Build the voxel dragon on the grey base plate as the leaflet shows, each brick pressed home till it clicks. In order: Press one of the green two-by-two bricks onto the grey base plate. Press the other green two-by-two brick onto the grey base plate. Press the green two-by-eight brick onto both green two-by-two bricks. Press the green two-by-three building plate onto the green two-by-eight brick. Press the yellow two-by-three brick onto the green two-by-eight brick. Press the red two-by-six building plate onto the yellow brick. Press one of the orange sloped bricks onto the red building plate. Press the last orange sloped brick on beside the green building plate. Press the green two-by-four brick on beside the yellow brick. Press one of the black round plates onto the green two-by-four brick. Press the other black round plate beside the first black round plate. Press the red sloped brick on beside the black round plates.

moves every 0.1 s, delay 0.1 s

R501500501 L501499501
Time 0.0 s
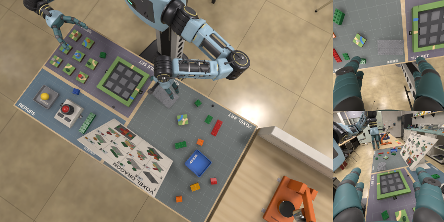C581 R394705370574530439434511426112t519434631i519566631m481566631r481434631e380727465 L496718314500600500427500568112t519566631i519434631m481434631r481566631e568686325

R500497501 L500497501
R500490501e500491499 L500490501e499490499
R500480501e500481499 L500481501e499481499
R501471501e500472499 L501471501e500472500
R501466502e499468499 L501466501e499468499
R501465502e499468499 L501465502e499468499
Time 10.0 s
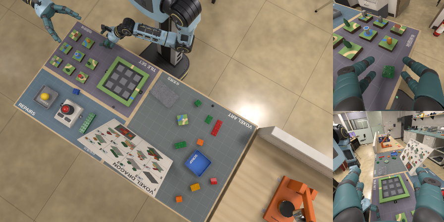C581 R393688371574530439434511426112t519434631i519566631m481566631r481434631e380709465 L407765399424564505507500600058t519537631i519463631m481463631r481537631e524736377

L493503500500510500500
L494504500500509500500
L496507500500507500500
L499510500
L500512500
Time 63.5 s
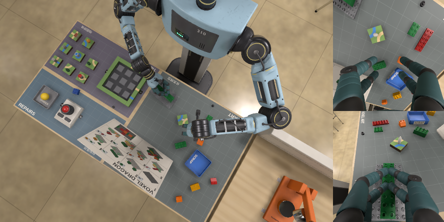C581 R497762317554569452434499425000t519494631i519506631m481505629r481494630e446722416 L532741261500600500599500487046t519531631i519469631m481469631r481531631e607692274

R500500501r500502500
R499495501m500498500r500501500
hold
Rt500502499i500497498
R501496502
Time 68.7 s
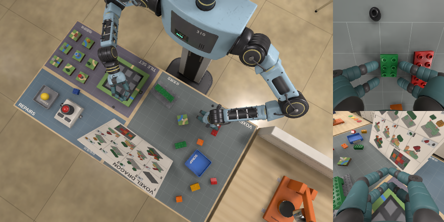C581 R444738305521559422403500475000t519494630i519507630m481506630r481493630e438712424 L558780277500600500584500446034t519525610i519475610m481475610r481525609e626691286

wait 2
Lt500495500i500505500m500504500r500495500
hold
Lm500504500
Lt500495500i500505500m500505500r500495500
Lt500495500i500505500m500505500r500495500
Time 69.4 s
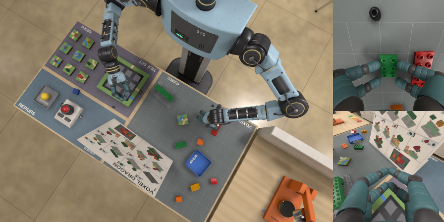C581 R444738305521559422403500475000t519494630i519507630m481506630r481493630e438712424 L558781277500600500584500446026t519521609i519479609m481478610r481521609e626691286

Lt500499500i500501500m500505500r500495500
Lm500505499r500495500
Lm500505500r500495500
Lm500505500r500495500
Lt500501500i500499500m500505500r500495500
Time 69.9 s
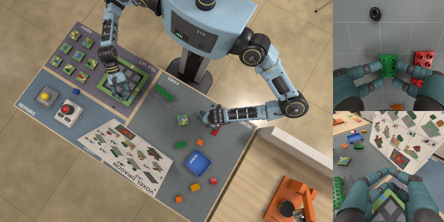C581 R444738305521559422403500475000t519494630i519507630m481506630r481493630e438712424 L558780277500600500584500446021t519519609i519481609m481485609r481514609e626691286

Lm500505500r500495500
Lm500505500r500495500
Lm500505500r500495500
Lm500505500r500495500
Lt500498499i500502499m500501499r500499499
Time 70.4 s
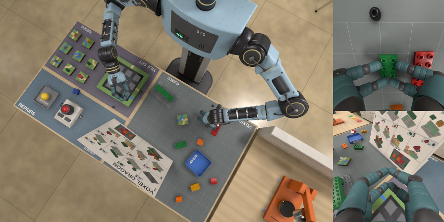C581 R444738305521559422403500475000t519494630i519507630m481506630r481493630e438712424 L558780277500600500584500446023t519519609i519480609m481492609r481507609e626691286

Lt500497498i500505498m500503497r500498497
hold
Lt500497499i500505498m500504497r500496497
Lm500504497
Lt500496498i500506497r500496497
Lm500505497r500495497
Lt500495497i500507496m500505496r500495496
hold
Lt500494497i500509496m500506496r500494496
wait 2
L499492502500498499500t500496498i500506497m500504498r500496498
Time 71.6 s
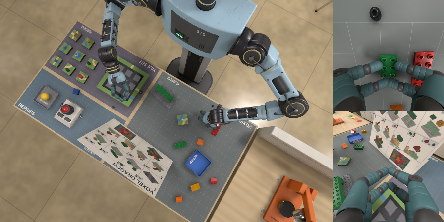C581 R444738305521559422403500475000t519494630i519507630m481506630r481493630e438712424 L558780277500600500584500446020t519518609i519482609m481494608r481505608e626691286

L496482503500496499500t500497499i500504498m500502499r500498499
Rt500501499 L490470506500491499500
L484462510500486500500t500498500i500503499m500504498r500496498e497493494
L478458514500481500500t500497499i500504498m500505497
L474459516501477500500i500505498r500495497
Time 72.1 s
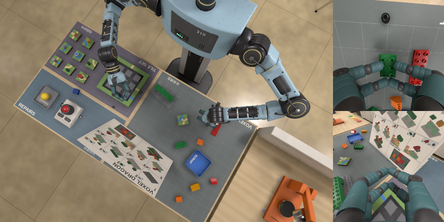C581 R444738305521559422403500475000t519493630i519507630m481506630r481493630e438712424 L556773279500600500588500453016t519516608i519484608m481494609r481506608e626690285

L471464517501475500500t500496498i500506497m500506496r500494496
L470469517501475500500i500507496m500507495r500493495
L469474518501475500500t500495497
L470479518500475500500i500508495m500508495r500492495
L469484518500475500500
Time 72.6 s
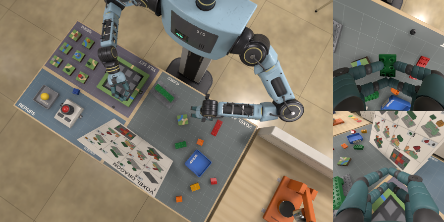C581 R444738305521559422403500475000t519493630i519506630m481506630r481493630e438712424 L544759285500600501599500484016t519516609i519484609m481494608r481505608e620693282

L469488518500474500500
L469492518500474500500
Rt500502500 L469495518500474500500
Ri500496499 L469499519500475500500
L468502519500475501500
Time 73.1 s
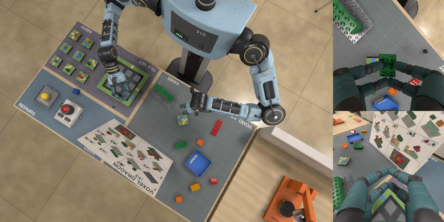C581 R444738305521559422403500475000t519493630i519506630m481506630r481493630e438712424 L532754292500600501598500519016t519516609i519484609m481494609r481505609e607703280

Rt500502499 L468504520500475501500
L468506521500475501500
L468509522500475500500
L468512522500475500500
L470516521499476500500e466518512
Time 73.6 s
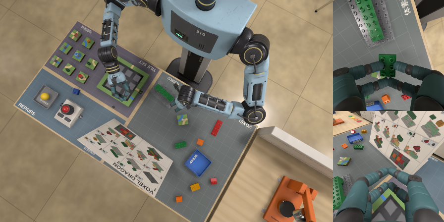C581 R444738305521559422403500475000t519493630i519506631m481506630r481493630e438712424 L519756300500600501586500552016t519516609i519484609m481494609r481505609e593713282

L473520519499478500500
L479523516499483500500
L485523511499488500500
L492517507500493501500
hold
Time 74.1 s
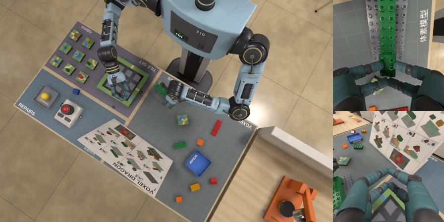C581 R444738305521559422403500475000t519493630i519506631m481506630r481493630e438712424 L508764307501600500568499573016t519516609i519484609m481494609r481505609e581719287

L500503501500499501500
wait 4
L502500501
hold
hold
hold
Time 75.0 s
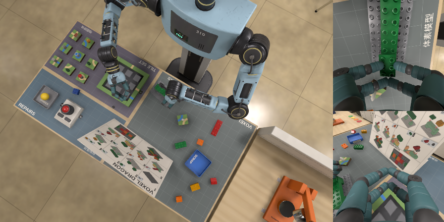C581 R444738305521559422403500475000t519493630i519506631m481506630r481493630e438712424 L507766307500600500566500575016t519516609i519484609m481494609r481505609e581720288

L503501500499502501500
L505502499498503502500
hold
L504502499
Ri500497498 L502502500
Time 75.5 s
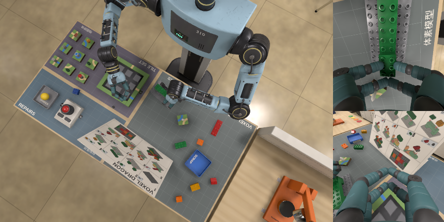C581 R444738305521559422403500475000t519493630i519506631m481506630r481493630e438712424 L508767307498600499568502574016t519516609i519484609m481494609r481505609e583720288

L501503500
hold
hold
hold
L500498501498500501500
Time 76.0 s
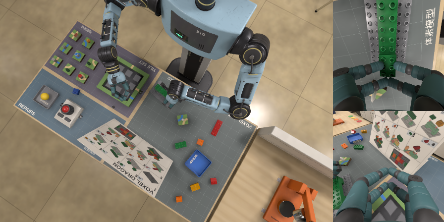C581 R444738305521559422403500475000t519493630i519507630m481506630r481493630e438712424 L508768307498600498568502574016t519516609i519484608m481494609r481505609e583720288

L500496501
L499495501498501501500
hold
L501500500
L501502500
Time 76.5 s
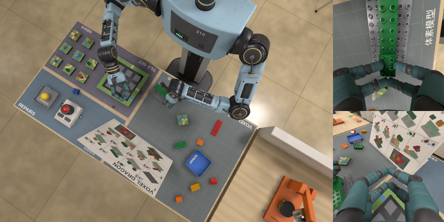C581 R444738305521559422403500475000t519493630i519507630m481506630r481493630e438712424 L508766307497600497568504573016t519516609i519484609m481494609r481505609e583720288

L502504500
L501504501
hold
hold
hold
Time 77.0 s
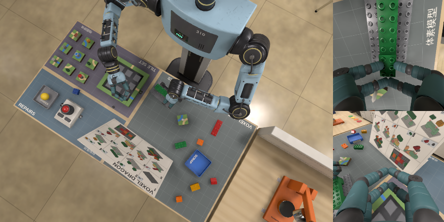C581 R444738305521559422403500475000t519493630i519507630m481506630r481493630e438712424 L508768307497600496568504573016t519516609i519484608m481494609r481505609e583720288

L501503500
L501507500
L501510500
L501511500
L501511500
hold
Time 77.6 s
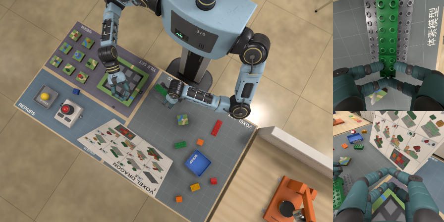C581 R444738305521559422403500475000t519493630i519507630m481506630r481493630e438712424 L508769307497600497568505573016t519516608i519484607m481494609r481505609e583720289

L501509500
L501508500499500499500
L501504500
L501499500
Ri500496499
L501499500
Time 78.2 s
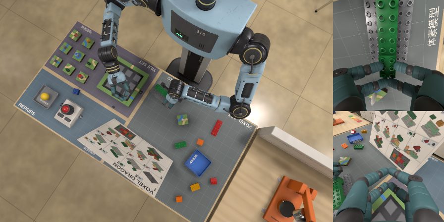C581 R444738305521559422403500475000t519493630i519507630m481506630r481493630e438712424 L508769307496600497568505573016t519516608i519484607m481494609r481505609e583721289

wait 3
Lt500497498i500504498m500504497r500496497
L501501500t500500499i500500499m500499500r500500499
Lt500502500i500498500m500498500r500502500
Lt500505500i500495500m500496500r500504500
Lt500510503i500490503m500485500r500515500
Lt500511504i500486506m500482501r500519501
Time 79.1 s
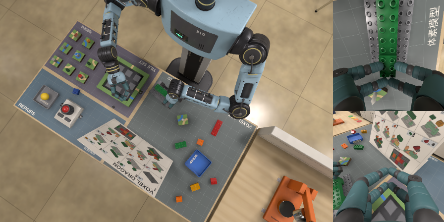C581 R444738305521559422403500475000t519493630i519506631m481506630r481493630e438712424 L508769307497600496568505573019t519518608i519483607m481492609r481507609e583721289

Lt500506502i500485507
Li500493503m500491501r500510501
Lt500499499i500501499
hold
hold
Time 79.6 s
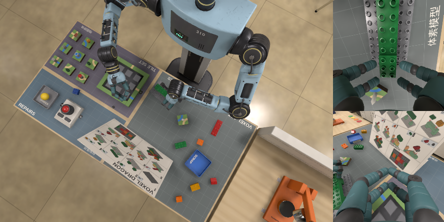C581 R444738305521559422403500475000t519493630i519506631m481506630r481493630e438712424 L508769307497600496568505573038t519526611i519472612m481474611r481526610e583721289

hold
Ri500497498
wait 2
L501495501
L501490501
L501483500
L501481500
L501485500
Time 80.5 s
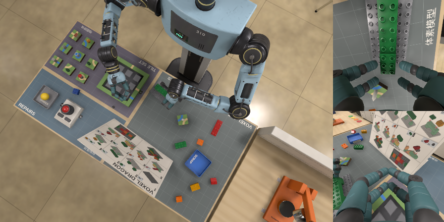C581 R444738305521559422403500475000t519493630i519507630m481506630r481493630e438712424 L508766307497600496568505573036t519526610i519473611m481474611r481526610e583720288

hold
L501496501
hold
hold
hold
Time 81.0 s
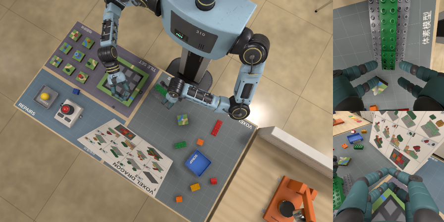C581 R444738305521559422403500475000t519493630i519507630m481506630r481493630e438712424 L508763307497600496568505573036t519526610i519473611m481474611r481526610e582720288

Lt500502503i500499502m500498502r500502503
Lt500511512i500490512m500490512r500511512
Lt500524519i500475519m500475519r500525519
Lt500532517i500466518m500466518r500534518
Lt500526510i500471511m500470511r500529511
Ri500496499 Li500484504m500483504r500516504
Lt500508500i500491500m500491500r500509500
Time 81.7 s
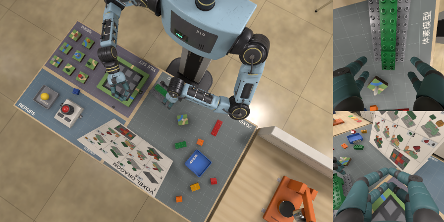C581 R444738305521559422403500475000t519493630i519507630m481506630r481493630e438712424 L508763307497600496568505573099t519558631i519443631m481443631r481557631e582720288

hold
hold
L502491496500499501500t500488500i500511500m500511500r500488500
L504481491501497502500t500488500r500488500
L508471477503493504500t500489500i500511500m500511500r500489500
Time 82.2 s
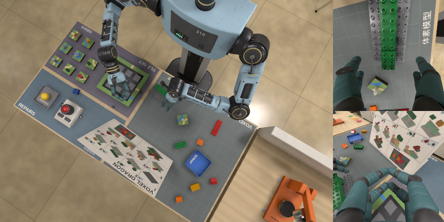C581 R444738305521559422403500475000t519493630i519506631m481506630r481493630e438712424 L508763307497600496568505573111t519564631i519436632m481436631r481564631e582720288

L513466463506490506500t500490499i500510499m500510499r500490499
L518467447507486508500t500489499i500510499m500510499r500489499
L521470438508483510500t500489500i500510500m500510500r500489500
L522475432508481512500t500489500i500511500m500511500r500488500
L524479430508480513500t500494500i500505500m500505500r500495500e547474494
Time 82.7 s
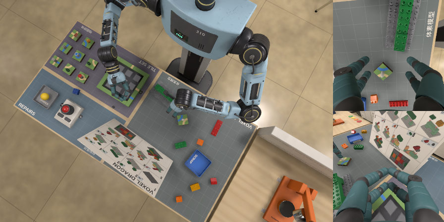C581 R444738305521559422403500475000t519493630i519506631m481506630r481493630e438712424 L512751292489599503557504582075t519544631i519453631m481453631r481546631e593714283

L524483428507480513500t500495500i500504500m500504500r500495500
L525487427506480514500t500498500i500504500m500504500r500496500
L525490427505480514500t500497500
L526492427504480515500t500494499i500510499m500510499r500490499
L526493428504480515500t500498500i500502500m500502500r500498500
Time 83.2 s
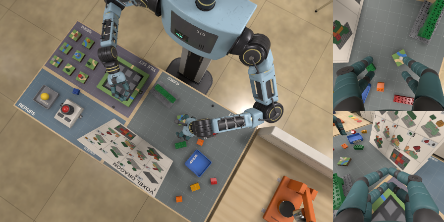C581 R444738305521559422403500475000t519493630i519506631m481506630r481493630e438712424 L521744264470595508532502595060t519537631i519461631m481461631r481538631e610705282

L527495428503479515500t500502500r500501500
L527496429502479516500m500498500
L527497429501479515500
L527497430500479516500r500501500
L526497430499479515500
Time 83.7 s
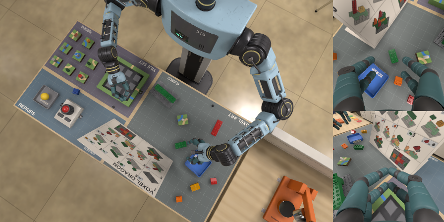C581 R444738305521559422403500475000t519493630i519506631m481506630r481493630e438712424 L531742235449586501504501600057t519537631i519463631m481463631r481537631e616701284

L526497432498479515500
L524497436497480514500
L521498446497483512500
L516499459497486509500
L510499475498491505500
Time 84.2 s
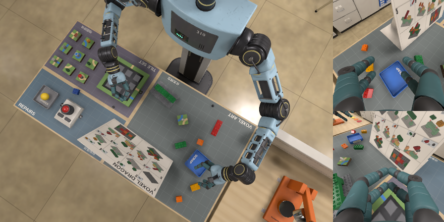C581 R444738305521559422403500475000t519493630i519506631m481506630r481493630e438712424 L540740207434574485477500597058t519537631i519463631m481463631r481537631e613703283

L504500488
hold
hold
hold
hold
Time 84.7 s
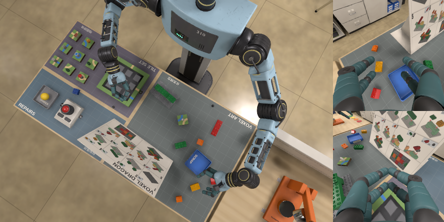C581 R444738305521559422403500475000t519493630i519506631m481506630r481493630e438712424 L543740200432570478469500595058t519537631i519463631m481463631r481537631e612703282

hold
hold
Ri500497499 L499499502
hold
Ri500497498
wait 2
B504500500
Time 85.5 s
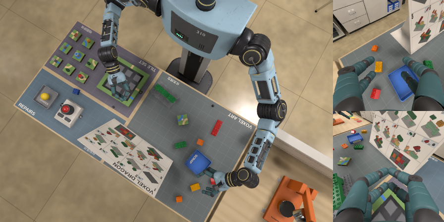C581 R444738305521559422403500475000t519493630i519507630m481506630r481493630e438712424 L542740200432570478469500595058t519537631i519463631m481463631r481537631e612704282

B514500499
B528499499
B536499498
B535499498
B524500499
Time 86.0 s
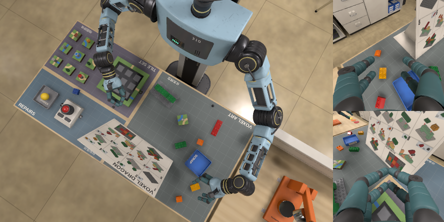C581 R438738296520559422403500475000t519493630i519507630m481506630r481493630e433712417 L536740191432570478470500595058t519537631i519463631m481463631r481537631e606704274

hold
L505494508499500501500
hold
hold
hold
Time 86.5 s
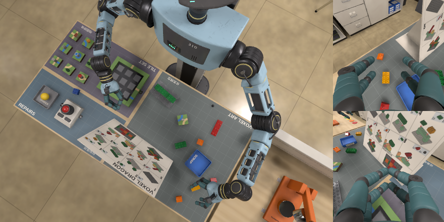C581 R436737294520559422403499475000t519493630i519507630m481506630r481493630e430712413 L534739189432570478470500595058t519537631i519463631m481463631r481537631e604703270

hold
hold
hold
hold
hold
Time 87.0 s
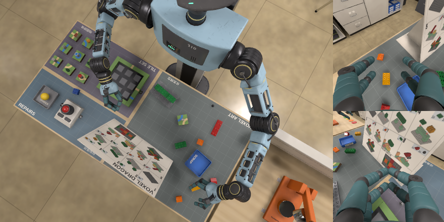C581 R435738293520559422403500475000t519493630i519507630m481506630r481493630e430712412 L533740188432570478470500595058t519537631i519463631m481463631r481537631e603704269

hold
L500497500
L501497499
L502512498
L502534497
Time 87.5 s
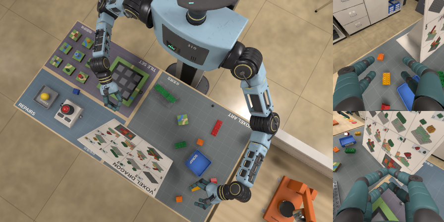C581 R435738293520559422403500475000t519493630i519507630m481506630r481493630e430712412 L533739187432570478470500595058t519537631i519463631m481463631r481537631e603703269

Ri500496499 L502553496500499501500
L501561497
L501556498
L501546501
L501529501
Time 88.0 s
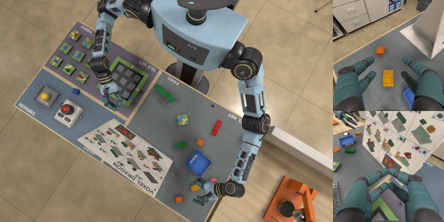C581 R435738293520559422403500475000t519493630i519506630m481506630r481493630e430712412 L534759185431569478469499595058t519537631i519463631m481463631r481537631e596709270

hold
hold
hold
hold
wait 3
L501498501
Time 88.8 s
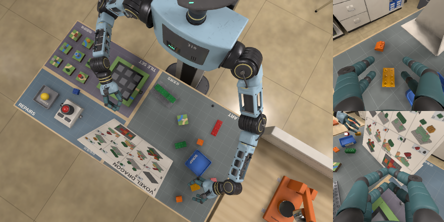C581 R435738293520559422403500475000t519493630i519506631m481506630r481493630e430712412 L534765186432570478469500595058t519537631i519463631m481463631r481537631e593711270

hold
hold
hold
L501505501499500500500t500495500i500505500m500505500r500495500
L502511502
L502515502t500495500m500505500r500495500
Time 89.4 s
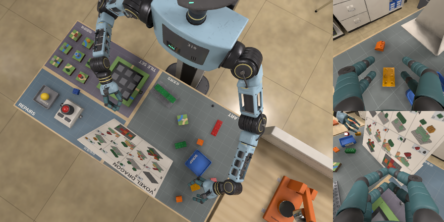C581 R435738293520559422403500475000t519493630i519506631m481506630r481493630e430712412 L534765185432569478469500595054t519535631i519465631m481465631r481535631e593711270

L502515502t500495500i500505500m500505500r500495500
L501513502t500499500i500502500m500502500r500498500
L501509501t500495500i500508499m500508499r500492499
L500505501t500498500i500504499m500503499r500497499
Lt500494499i500510498m500509498r500490498
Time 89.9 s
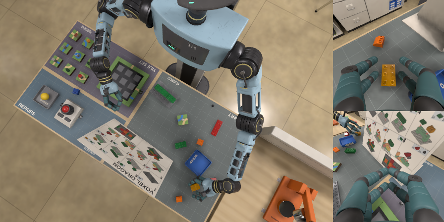C581 R435738293520559422403500475000t519493630i519506631m481506630r481493630e430712412 L535771186431569478469500595042t519529631i519471631m481471631r481529631e591712270

Lt500500501i500499500m500499500r500501500
Lt500501501m500498501r500502501
hold
Lt500501500
Lt500494499i500504500m500504500r500495500
Lr500495500
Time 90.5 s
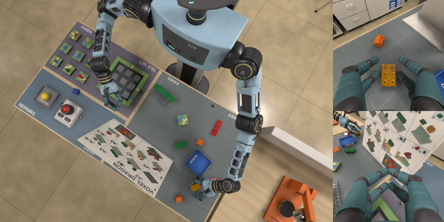C581 R435738293520559422403500475000t519493630i519506631m481506630r481493630e430712412 L535771186432569477469500595040t519529632i519472631m481472631r481528631e590712270

Lm500505500r500495500
Lt500495500i500504500m500505500r500495500
Li500504500m500505500r500495500
Li500504500m500501500r500496500
Ri500497499 Lm500505499r500495499
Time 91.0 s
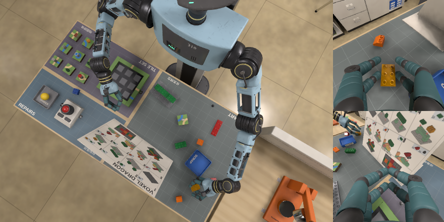C581 R435738293520559422403500475000t519493630i519506631m481506630r481493630e430712412 L535771186432569477469500595026t519520631i519478631m481477631r481522631e590712270

Lt500493497i500512496m500514495r500486495
Lt500487495i500520492m500523491r500477491
Ri500497498 Lt500488495m500523491r500477490
Lt500494498i500510496m500521493r500479492
Lt500510504i500487506m500503501r500498500
hold
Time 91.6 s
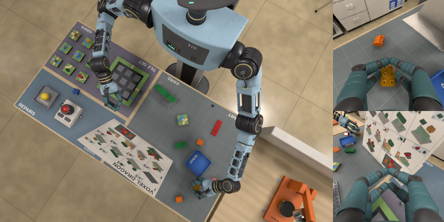C581 R435738293520559422403500475000t519493630i519507630m481506630r481493630e430712412 L535771186432569477469500595000t519509627i519496625m481478631r481520631e590712270

Lm500505500
Li500493502
L500498502m500507499r500496500
L499492505r500495499
L498484510500501500500m500507498r500494499
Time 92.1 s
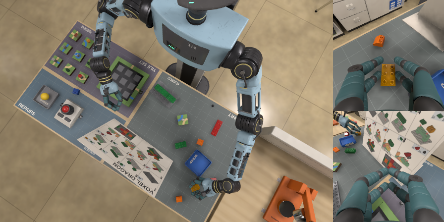C581 R435738293520559422403500475000t519493630i519507630m481506630r481493630e430712412 L535771186432569477469500595021t519519631i519482631m481478632r481522632e590712270

L495475522500503501500m500507498r500493498
L491469535500506501500m500508498r500492498
L487467548500509501500m500508498
Ri500496499 L484468558500511501500m500508497r500491497e541492521
L481471564500512501500r500490497
